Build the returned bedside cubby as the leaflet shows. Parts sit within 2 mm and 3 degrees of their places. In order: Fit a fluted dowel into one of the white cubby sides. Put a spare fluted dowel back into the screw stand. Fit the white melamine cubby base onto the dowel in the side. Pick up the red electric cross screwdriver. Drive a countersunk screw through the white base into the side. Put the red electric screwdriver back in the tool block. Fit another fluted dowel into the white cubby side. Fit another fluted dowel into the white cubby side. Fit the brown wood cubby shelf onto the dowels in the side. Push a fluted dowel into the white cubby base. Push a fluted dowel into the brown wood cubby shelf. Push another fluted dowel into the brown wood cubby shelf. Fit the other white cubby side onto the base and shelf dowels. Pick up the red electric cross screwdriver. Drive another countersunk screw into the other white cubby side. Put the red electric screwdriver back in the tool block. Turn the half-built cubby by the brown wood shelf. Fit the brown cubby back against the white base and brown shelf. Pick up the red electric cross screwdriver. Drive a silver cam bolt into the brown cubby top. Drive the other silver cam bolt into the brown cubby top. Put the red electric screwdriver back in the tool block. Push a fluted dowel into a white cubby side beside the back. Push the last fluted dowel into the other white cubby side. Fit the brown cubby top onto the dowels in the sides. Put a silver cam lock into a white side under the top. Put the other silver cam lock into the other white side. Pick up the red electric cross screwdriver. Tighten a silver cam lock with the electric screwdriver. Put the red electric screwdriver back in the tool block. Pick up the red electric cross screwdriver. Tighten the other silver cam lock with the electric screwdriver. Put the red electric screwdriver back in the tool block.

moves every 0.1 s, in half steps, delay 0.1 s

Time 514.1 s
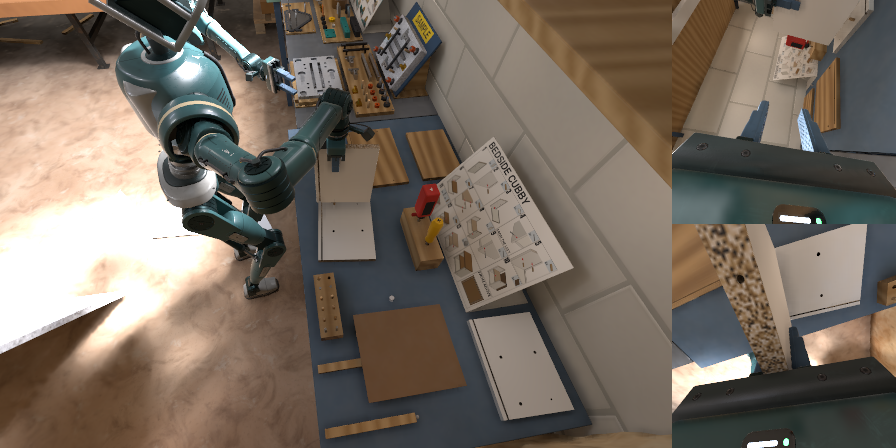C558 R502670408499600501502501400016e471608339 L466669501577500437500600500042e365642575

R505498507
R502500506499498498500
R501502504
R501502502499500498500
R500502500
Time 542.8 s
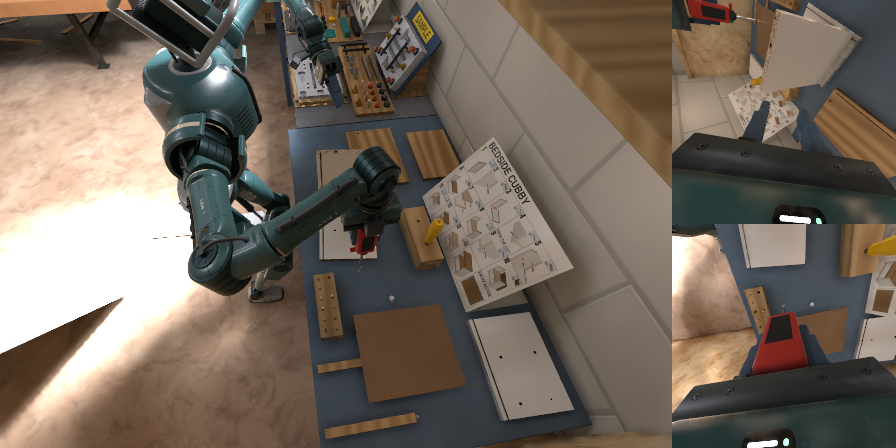C558 R518648334500600498598500519042e454619305 L506645439533567434486573567039e458595540

L518508431552516518500
L518508431552516516500
L518508431552516516500
L518508432552516516500
L518508437550516517500
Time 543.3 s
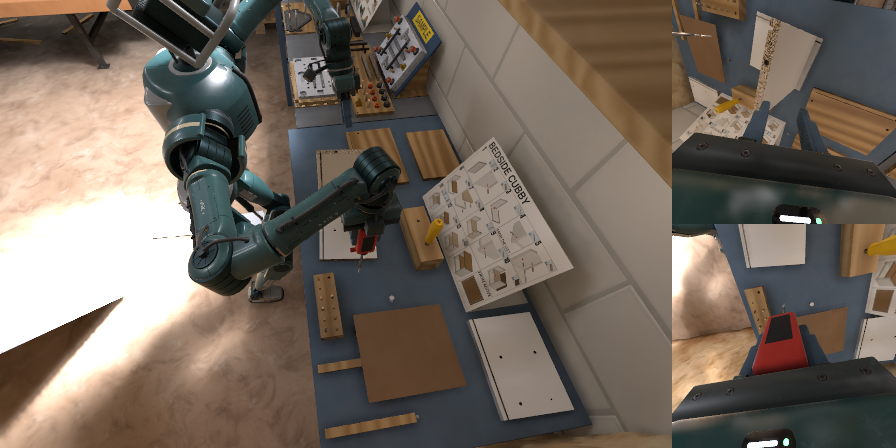C558 R518648334500600498598500519042e454619305 L511647421511595471490530595039e474588500

L513510447542512513500
L510514460532508509500
L506514478519506503500
L505512491509504501500
L504506499
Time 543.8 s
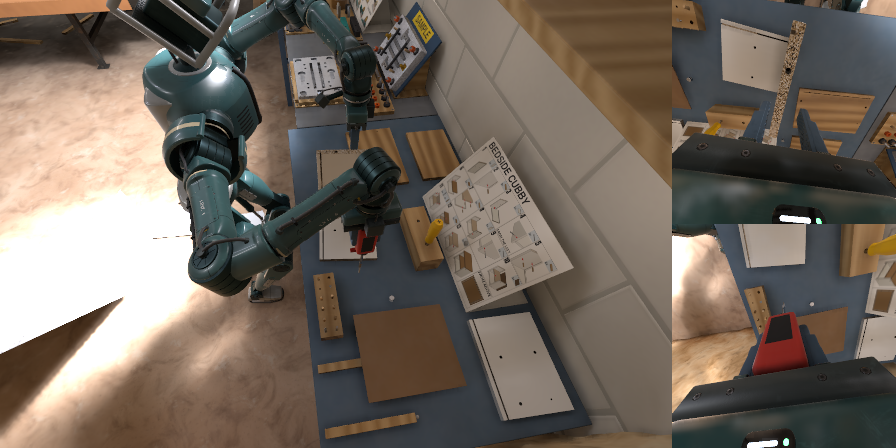C558 R518648334500600498598500519042e454619305 L514650410500600500498500600039e476593474

hold
hold
hold
L500500500
L502504499500498500500
L504512499
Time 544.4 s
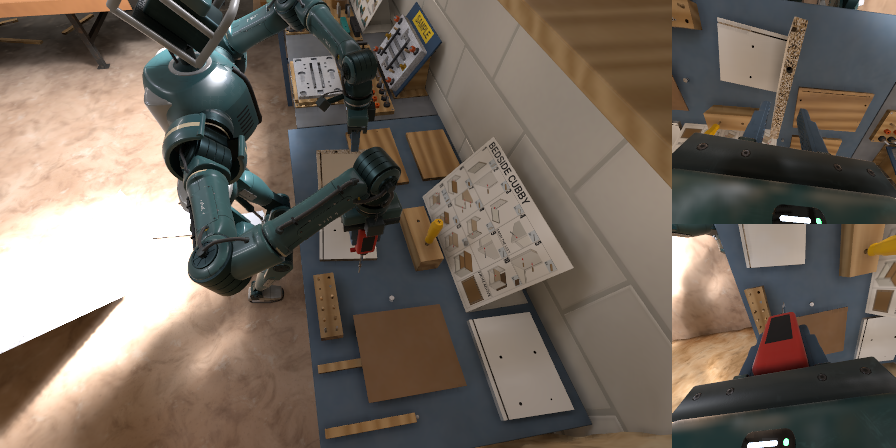C558 R518648334500600498598500519042e454619305 L514651409500600501498499600039e476594474

L506520498
L508530499500498500500
L508540499
L506552498
L504560499
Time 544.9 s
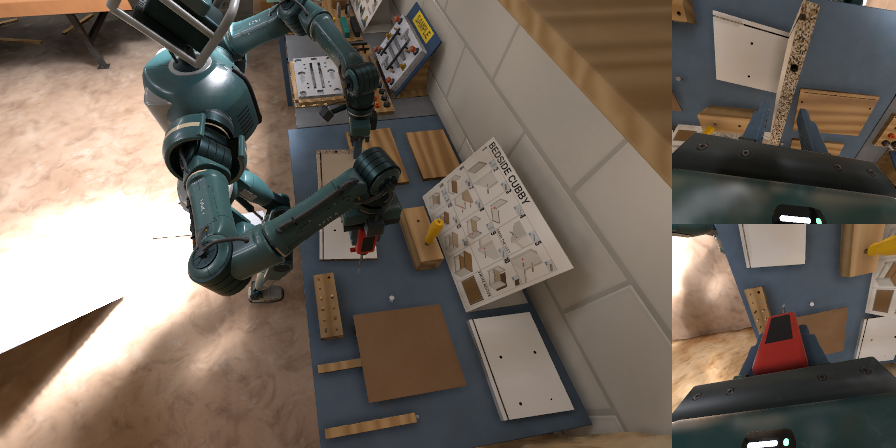C558 R518648334500600498598500519042e454619305 L516662409500600501497499600039e478598473

L500564500
L500562500
L500552500
L500542500500500500461
L501524502
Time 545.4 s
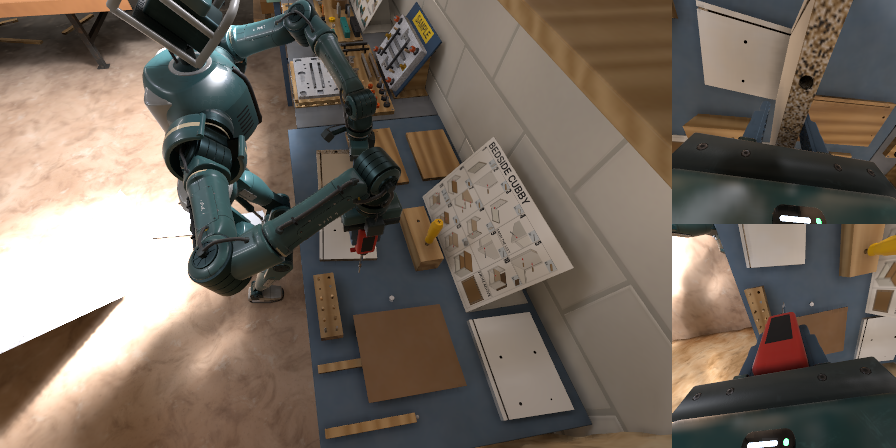C558 R518648334500600498598500519042e454619305 L516676409500600501497499600034e481605473

L501510502
hold
hold
hold
hold
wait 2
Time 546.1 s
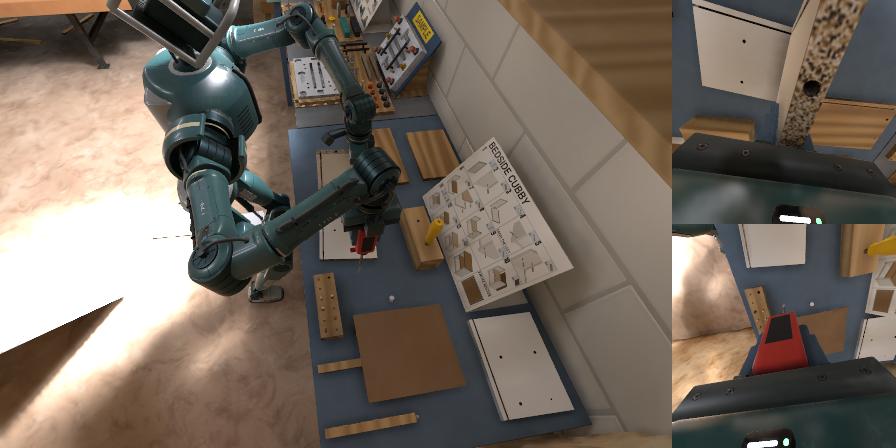C558 R518648334500600498598500519042e454619305 L516677409500600500497500600016e482605473

hold
L500498500
L500492500
L498478501e493482499
L498460501
L499444498
L499432496
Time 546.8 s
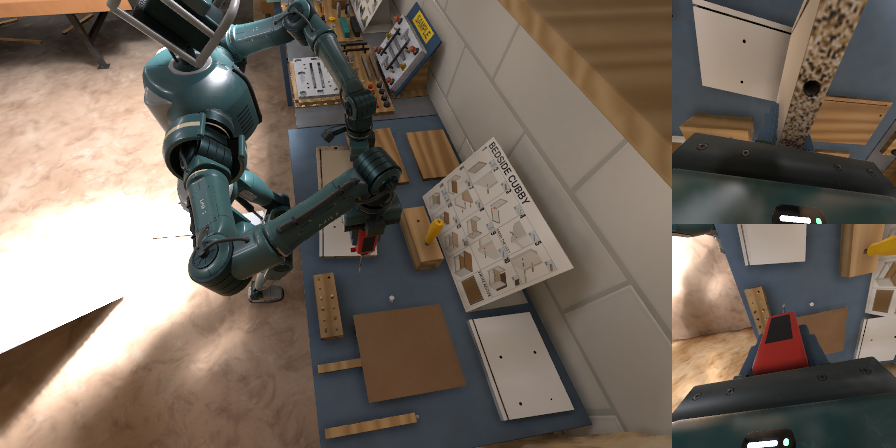C558 R518648334500600499598500519042e454619305 L516669409500600503497497600016e480601472

L500430500
L500434500
L497442499
L499450498
L499464498
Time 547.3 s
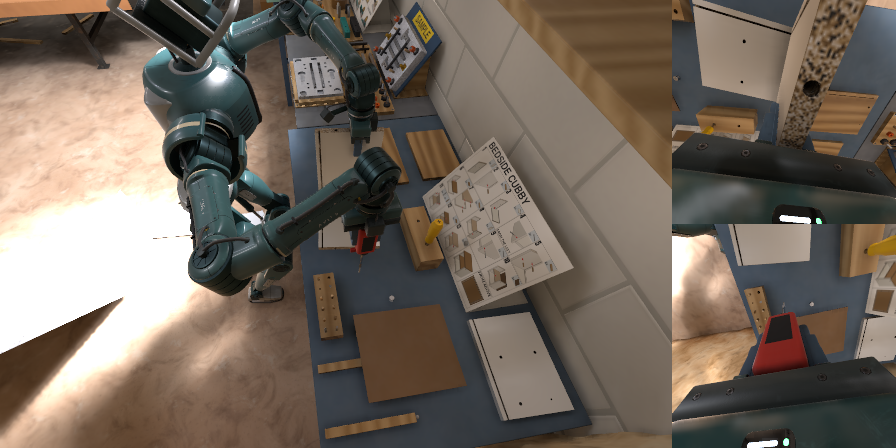C558 R518648334500600499598500519042e454619305 L516655409500600502497498600016e477596472

L498476501
hold
hold
L499494498496500501500
hold
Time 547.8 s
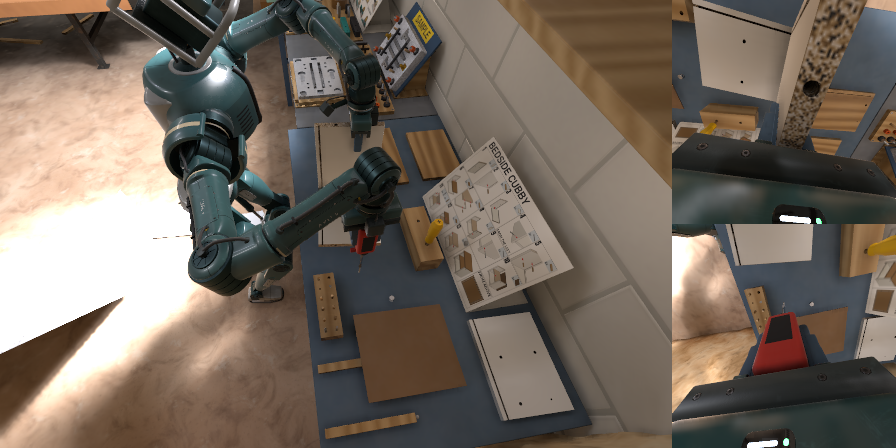C558 R518648334500600498598500519042e454619305 L516653409500600502497498600016e477595472

L497494499494500502500
Le513518512
Le523538515
Le525544514
L500496500e525546509
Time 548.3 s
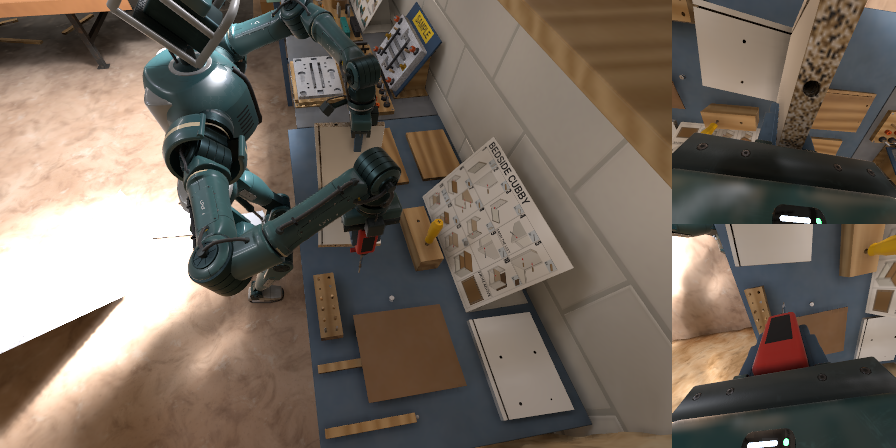C558 R518648334500600499598500519042e454619305 L517653409500600501497499600016e480601474

Le523550508
Le521556504
Le517554500
L496496500e515554494
Le512552491
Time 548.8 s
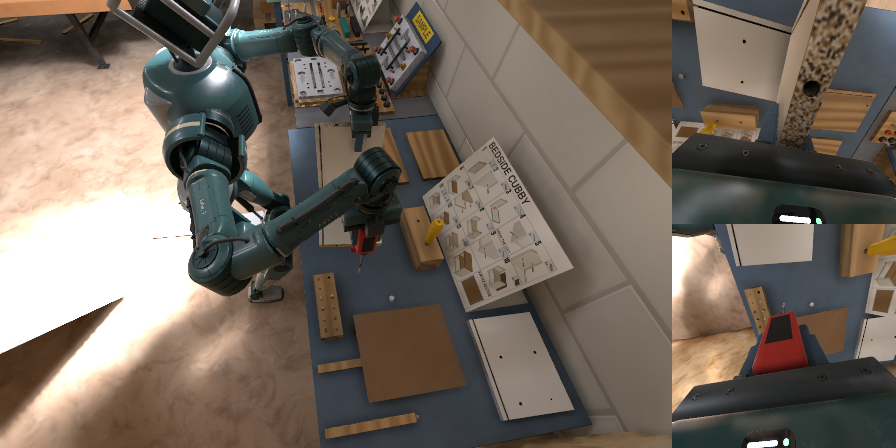C558 R518648334500600499598500519042e454619305 L517653409500600501497499600016e485615475

hold
hold
hold
hold
R498490501 L500486500
R498478501e502480499 L498474501e499478496
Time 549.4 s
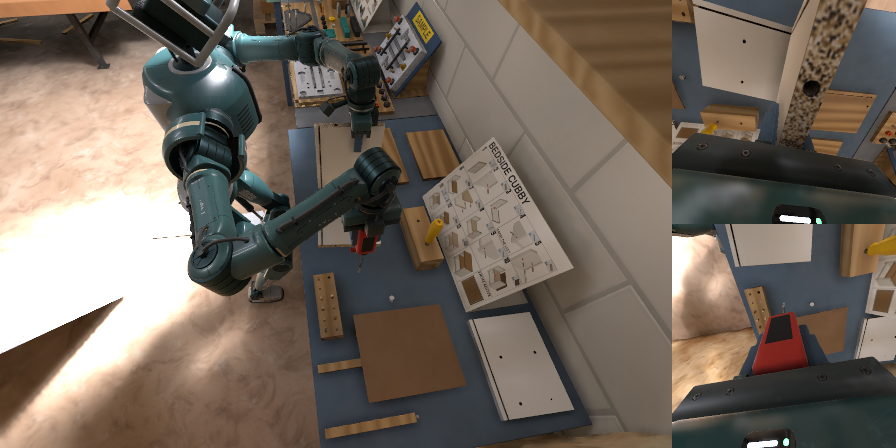C558 R518648334500600499598500519042e454619305 L517653409500600501497499600016e485619474

R498466501e501470502 L497462499e501468497
R498464501e501466497 L497462499e501466497
R498478501e499482498 L497476499
Re500492500
hold
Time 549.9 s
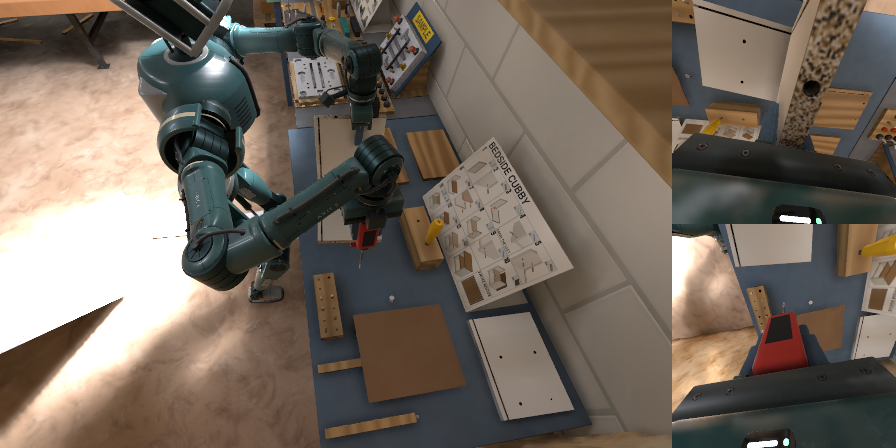C558 R518642334500600499598500519042e454613305 L516647409500600500497500600016e485613474

hold
R498496501
hold
B498498500
B494494500
B489489500
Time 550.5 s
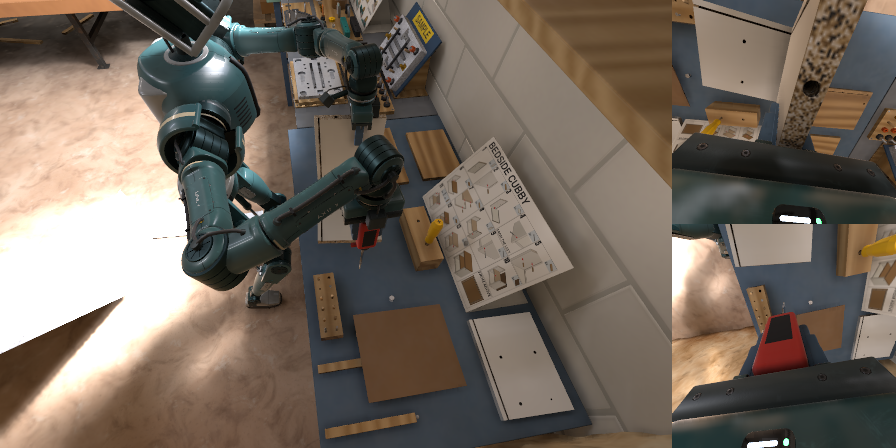C558 R518642334500600498598500519042e453613304 L516647408500600500497500600016e484613473

B483483500
B478477500
B474472500
B471469501
B468467501
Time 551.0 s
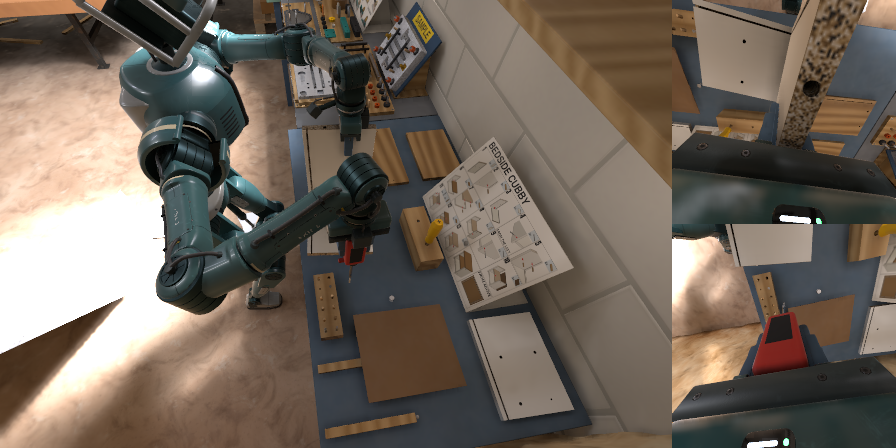C558 R507642319500600498598500519042e443613289 L505647393500600501497499600016e474613458

B466465500
B466465500
B466465500
B468466501
B470468501
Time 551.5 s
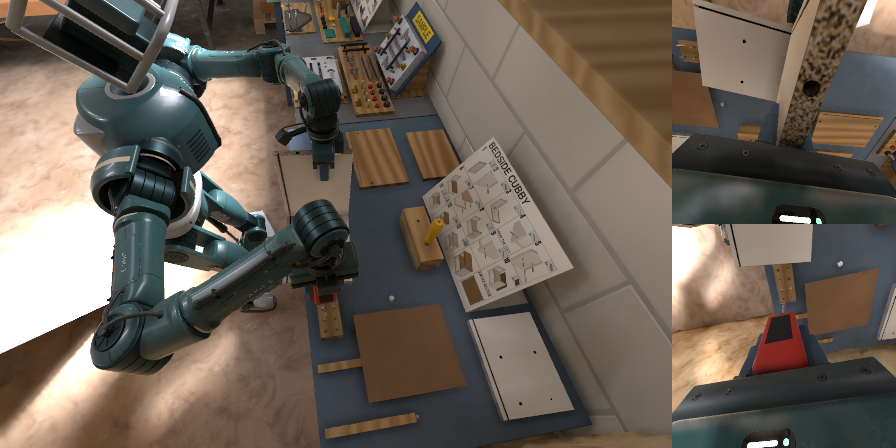C558 R493642299500600499598500519042e428613268 L491647374500600501497499600016e459613437

B472471500
B476475500
B480479500
B486485500
B491490500
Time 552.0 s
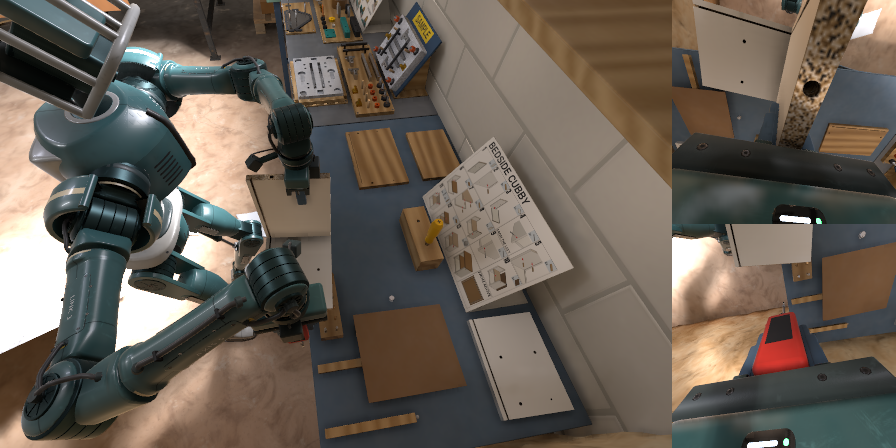C558 R482642284500600499598500520042e418613253 L480647358500600501497499600016e449613423

hold
hold
hold
hold
hold
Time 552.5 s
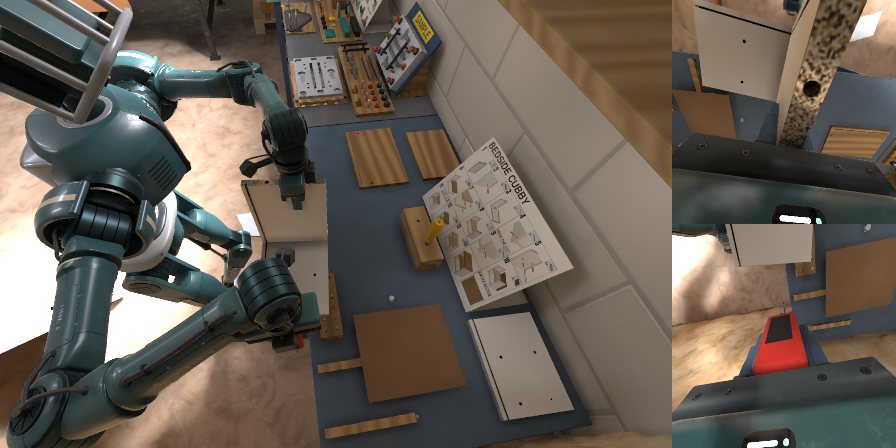C558 R481642282500600498598500520042e417613252 L480647357500600501496499600016e448613422

hold
hold
hold
R500498500 L499494503
R504498500501500497500 L498492505496502501500e502490506
R513498501500500494500 L495490515496506501500e504486520
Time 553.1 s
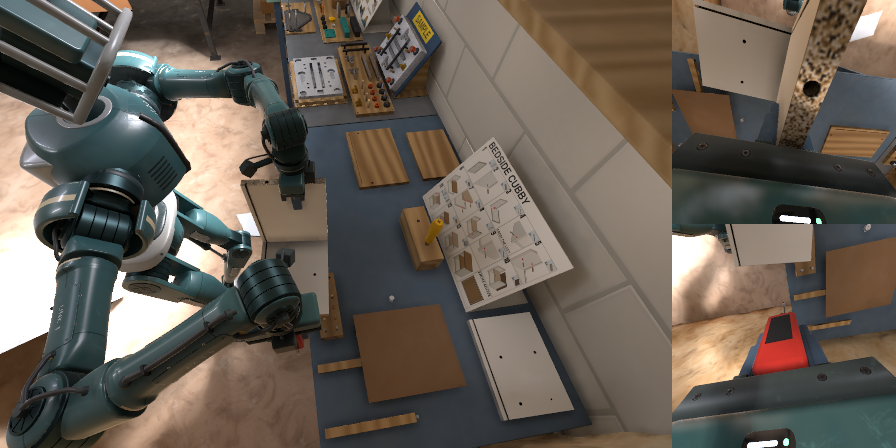C558 R482642282501600499598499520042e417613252 L479647357500600500498500600016e448613422

R523498499499500487500 L493488524498508501500e504484531
R539500500499500481500 L490484539498512501500e504482543
R551502499500500474500 L487482548496518501500e502476559
R566500498500498468500 L486478562496522501500e498466572
R573496495499498464500 L485476571498524501500e491458579
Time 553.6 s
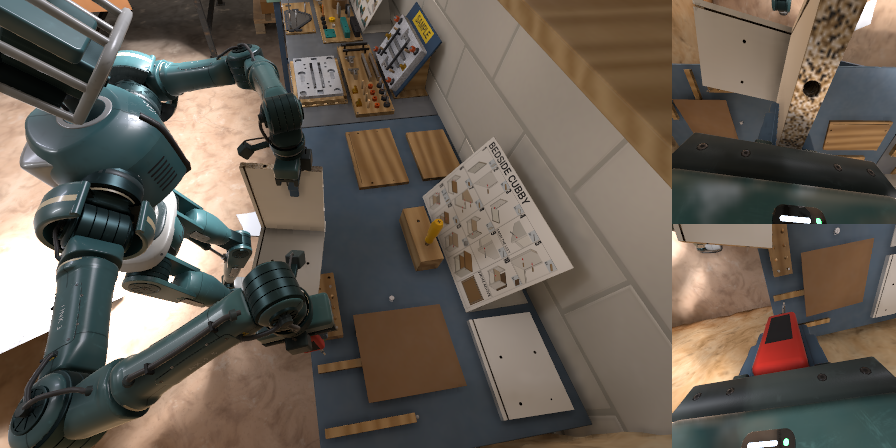C558 R494643282520598499596481520042e418613252 L477645368500600500511500599016e449607436

R577492493498496462500 L484474578498526501500e487464581
R578488495497494460500 L482474578498528501500e486478579
R576482496496494458500 L482474578496528501500e480476579
R571478495495494459500 L482474578496528501500e476478576
R567476495495492461500 L482474580498528501500e475488572
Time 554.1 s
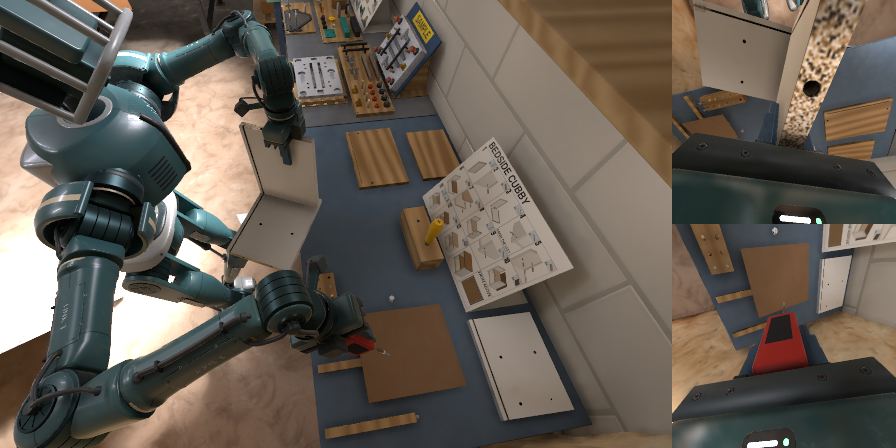C558 R516640280556583498580446526042e418614253 L472639391501600500540500592016e443599458

R565472496493490462500 L482476578499528503500e471486568
R561468497493488460500 L482476578497526503500e466484567
R556464499491488461500 L482474578497526503500e466490565
R550462502492488462500 L482474578498528501500e462494562
R547460505490486463500 L481476576498528501500e456486558
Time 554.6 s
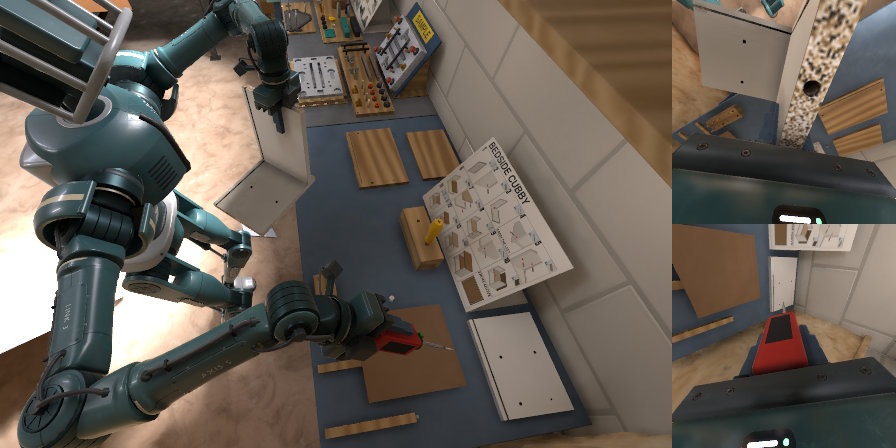C558 R531633280579561501557426536042e419615253 L468634411501600500561500580016e434597476

R542460507488484464500 L483476576499526503500e454490557
R537458511488484464500 L482476574499526503500e455492550
R531458513488482464500 L484478567499528503500e457492543
R526460518489482466500 L487480559499530503500e463496536
R520460518487482467500 L490482545499530503500e474504527
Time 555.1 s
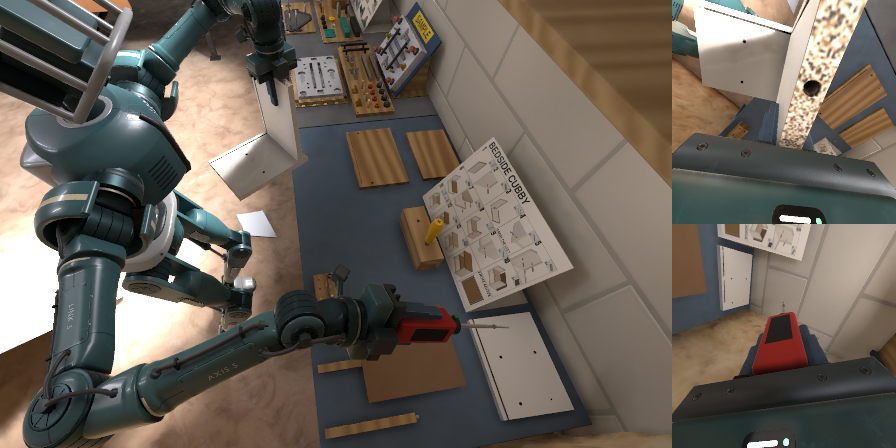C558 R541622283594533509524417551042e419616253 L464630430501600500580499560016e422595490

R518462523487480467500 L492486533499530503500e481498516
R510464526487480468500 L495490519499532503500e484490509
R505466528486478469500 L495492509499532503500e491492504
R501468530484478472500 L497492503499532503500
R498472533484478472500 L498492501501532502500
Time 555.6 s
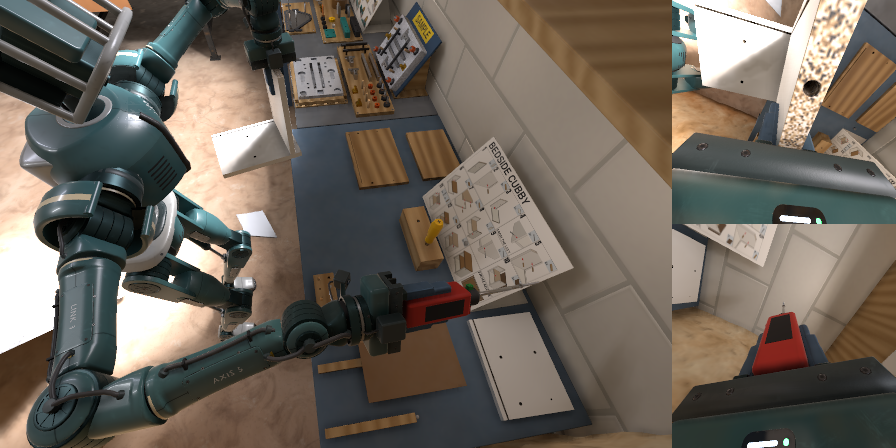C558 R544613291596505527486424564042e420617253 L463628435501600499595499530016e418595493

R491474538486476471500 L499494498501532504500
R487478537486476471500 L499496498501534504500
R482480537485474474500 L499494498500534504500e499494498
R478486541483474474500 L497494499501534502500e491484499
R471486542483474474500 L497494499501532502500
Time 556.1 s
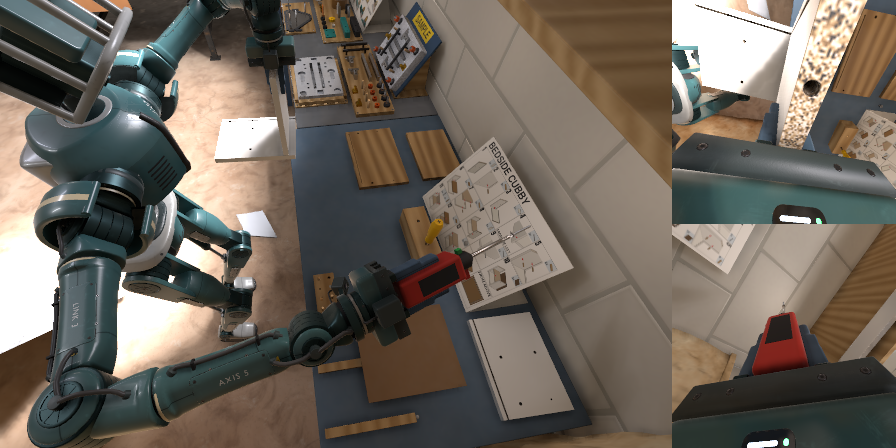C558 R541608301587488547456440566042e420616253 L464628435501600499600500501016e418594492

R469496540485472478500 L497494499503532503500
R467498541487470477500 L500494500501534504500
R462502541485470478500 L498494501501534502500
R458506540485470478500e502514499 L498494501501532502500
R453510538486470480500e504512500 L497494499503532501500
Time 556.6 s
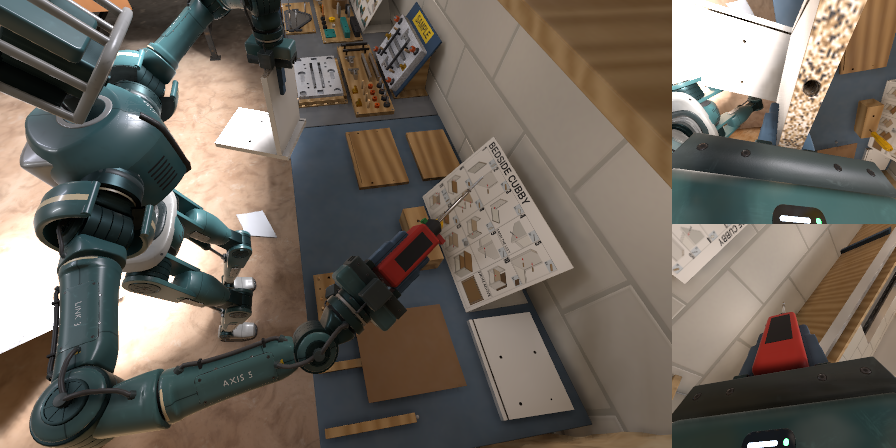C558 R531609312568480571428461558042e421617253 L464628435500600499595499470016e419596492

R451518534486470482500e503504501 L497494499503534503500e498498501
R447518534486468482500 L497494499503534503500e497488497
R443522531486466482500 L497494499503534501500e493484499
R442524527485466484500 L497494499503534501500
R438528523486466486500 L498494501503532503500
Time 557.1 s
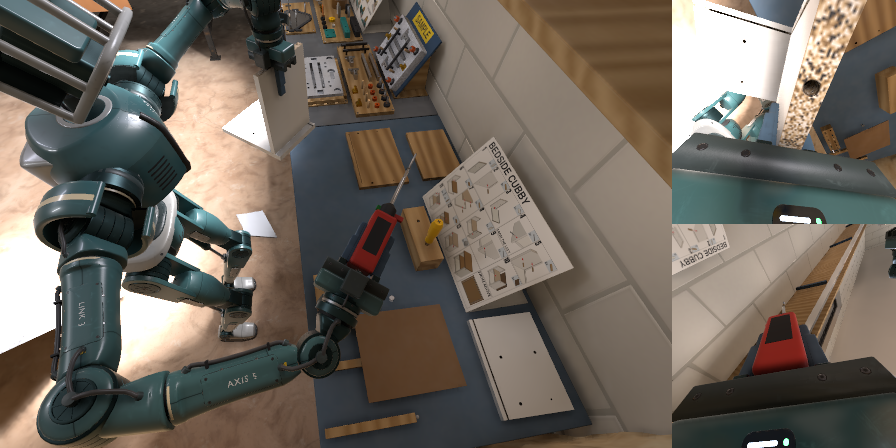C558 R517615321540482590409482537042e422617253 L464628434500600499580499440016e419595492

R436532519488466485500 L498494501503532503500
R434536513489466487500 L497494499503534501500e500500500
R435534511487464490500 L497494499502534499500
R433534505487464490500 L497492499503532501500
R436534502488466492500 L500494500504532500500e497492499
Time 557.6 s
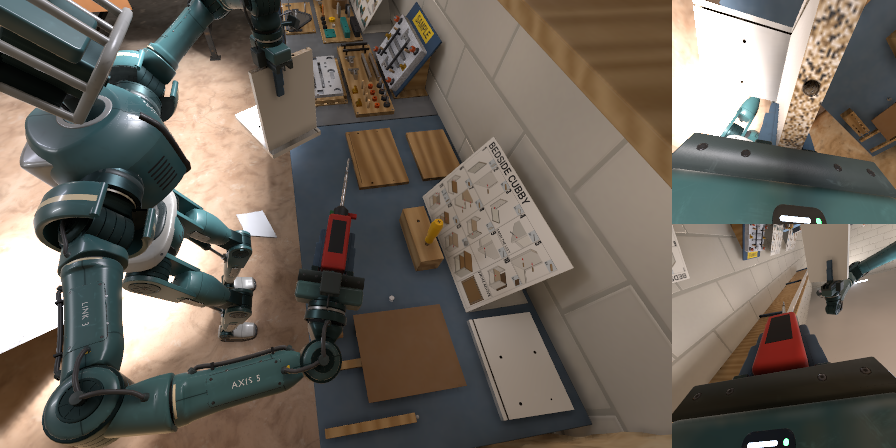C558 R497626324503492600400497503042e423618254 L464628434499600499555500416016e420596492

R444530499491472493500 L500494500504534500500e491484499
R452526498493476494500 L497494499504534499500
R464520497495482498500 L496494501501530497500
R475512497497486499500 L496496501498526494500
R487506499499492498500 L498496505493520492500e479510523
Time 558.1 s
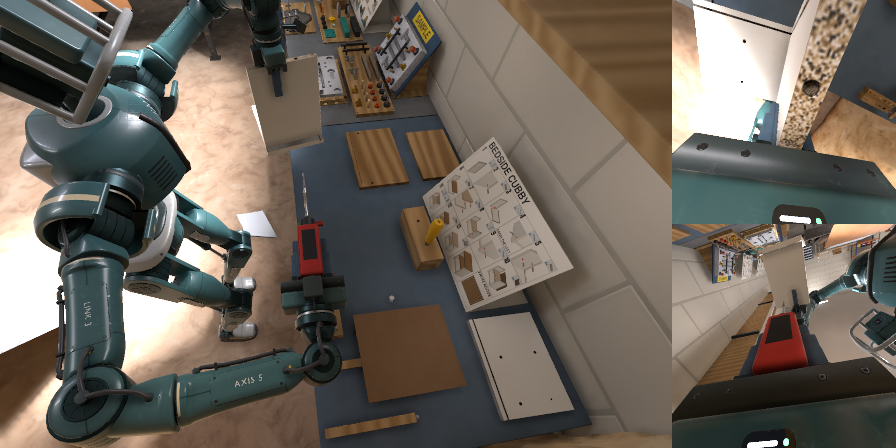C558 R487632324485498599401500485042e423619254 L463629434502600496529496404016e419596493

R494500500 L496496506489514489500
R496498500 L492496507486510486500
R497498499500500500500 L493498509481506484500
L491498510476502482500
L492498512476500482500
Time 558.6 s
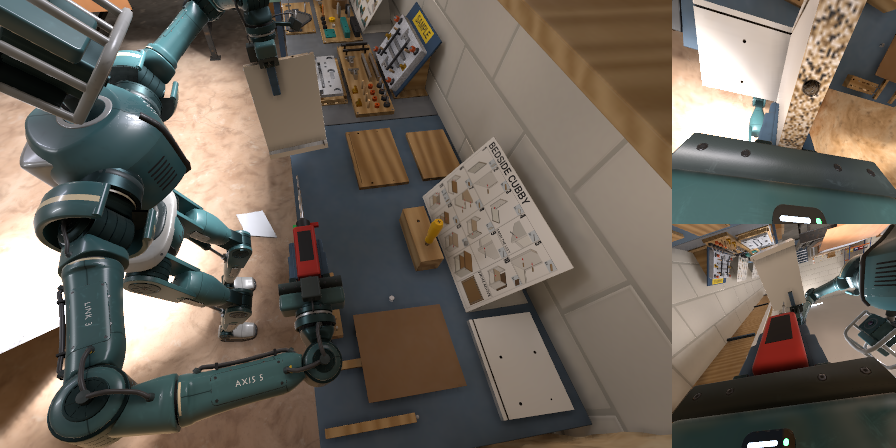C558 R487632324484499599401500484042e423619254 L462630436516596475520472406016e409603503

L492498512478500483500
L493496509481498484500
L494496507484498487500
L496494506489500487500
L497494503492500490500
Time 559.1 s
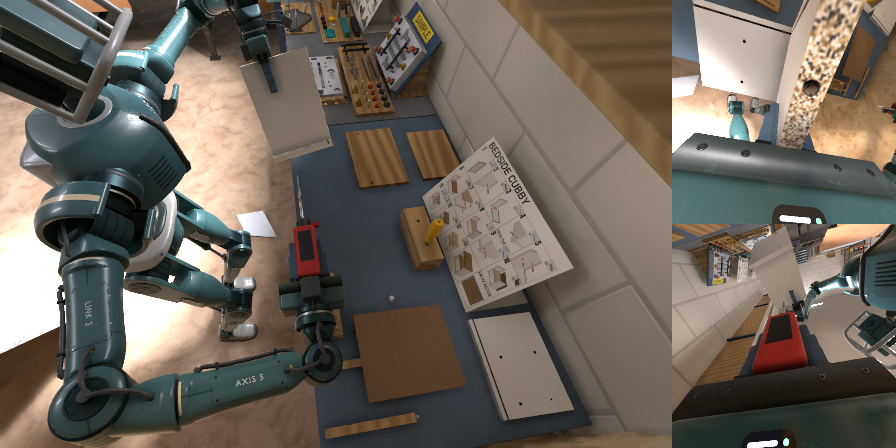C558 R487632324484499599401500484042e423619254 L461630438526588461516456412016e398610510

L499494503495500493500
L498494501497500497500
hold
L498494501498500494500
hold
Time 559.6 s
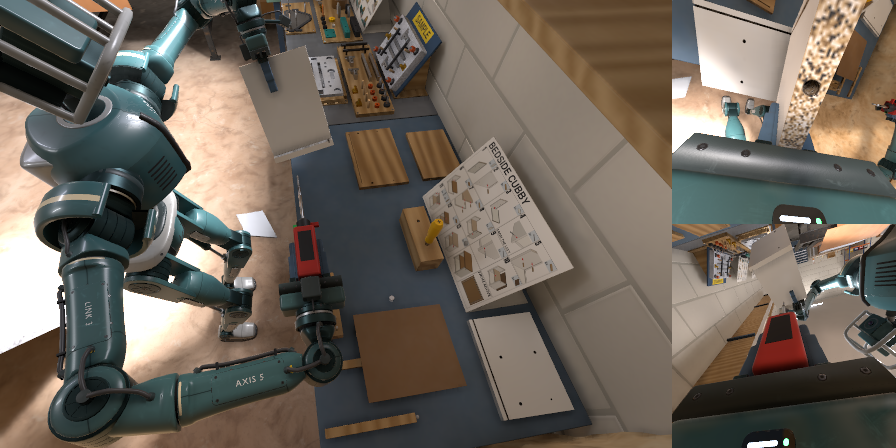C558 R487632324484498599401500484042e423619254 L460631439527587459516454413016e396611510

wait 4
R497498499
hold
hold
hold
Le504512500
Le513524499
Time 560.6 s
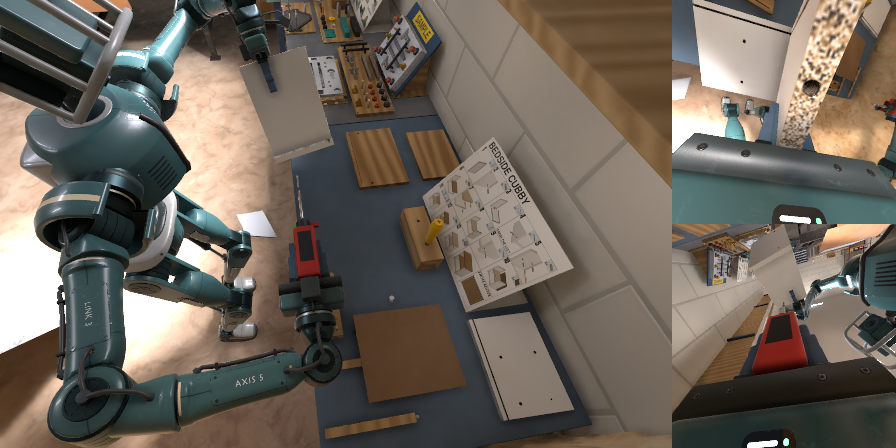C558 R487632323484499599401500484042e423619254 L460630439527587459516454413016e396612510

Le518532497
Le520536496
Le520538496
Le523534493
Le526536490
